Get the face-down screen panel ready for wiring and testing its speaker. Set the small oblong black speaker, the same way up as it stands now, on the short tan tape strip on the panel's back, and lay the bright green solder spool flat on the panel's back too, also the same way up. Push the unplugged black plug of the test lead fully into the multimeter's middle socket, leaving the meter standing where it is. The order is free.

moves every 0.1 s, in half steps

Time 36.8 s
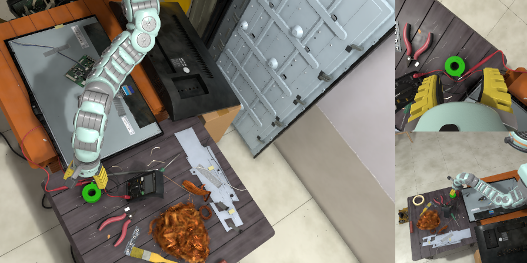C562 R476759327494596472403501523065e485715383

R516502463497516503500e544488466
R503502482497508501500
hold
hold
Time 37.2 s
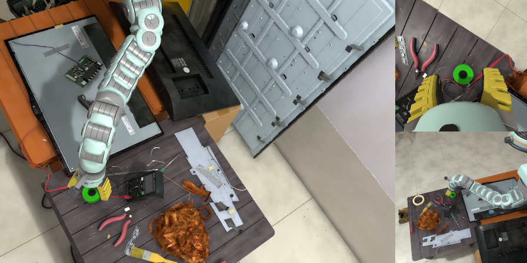C562 R479759322491595471405500530065e491713378

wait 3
R500500500
hold
hold
R500510500
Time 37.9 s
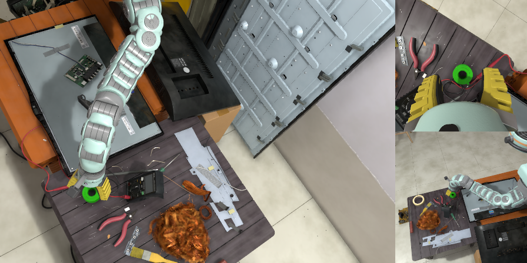C562 R479759322491595471405500530065e491713378

R500522500
R499538502499502502500
R499548502
R501556503
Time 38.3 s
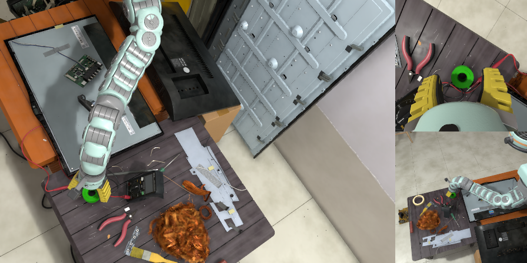C562 R479766322490595470405500531065e492716378

R501554503
R500544500499500502500
R499536502
R501522498
